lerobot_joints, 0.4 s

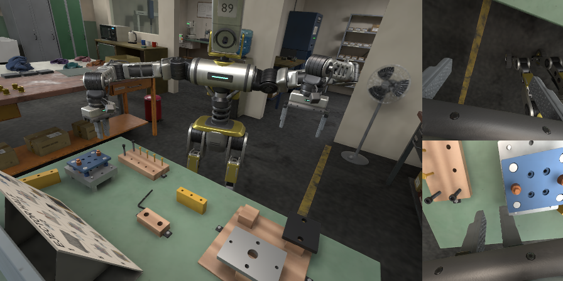R joints 75 67 -71 95 -95 96 -50, 445 -382 163, 0 0 -100, 97 -24 0, 20. L joints 142 71 -125 112 110 -98 22, 365 340 292, 0 0 -100, -26 -97 0, 110. Torso joints 468. Base. Camera 1112 176 590, -87 -16 -47, -23 97 9
{"right_j1.pos": 75.5, "right_j2.pos": 67.4, "right_j3.pos": -71.3, "right_j4.pos": 94.6, "right_j5.pos": -95.0, "right_j6.pos": 95.8, "right_j7.pos": -50.2, "right_grip.pos": 18, "left_j1.pos": 141.9, "left_j2.pos": 70.9, "left_j3.pos": -124.9, "left_j4.pos": 112.0, "left_j5.pos": 109.8, "left_j6.pos": -98.2, "left_j7.pos": 22.4, "left_grip.pos": 100, "t1.pos": 467.9, "forward.pos": 0.0, "left.pos": 0.0, "turn_left.pos": 0.0}

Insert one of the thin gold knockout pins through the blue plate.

{"right_j1.pos": 70.6, "right_j2.pos": 72.4, "right_j3.pos": -74.0, "right_j4.pos": 114.8, "right_j5.pos": -96.0, "right_j6.pos": 90.1, "right_j7.pos": -37.4, "right_grip.pos": 18, "left_j1.pos": 141.9, "left_j2.pos": 70.9, "left_j3.pos": -124.8, "left_j4.pos": 112.0, "left_j5.pos": 109.8, "left_j6.pos": -98.3, "left_j7.pos": 22.4, "left_grip.pos": 100, "t1.pos": 467.6, "forward.pos": 0.0, "left.pos": 0.0, "turn_left.pos": 0.0}
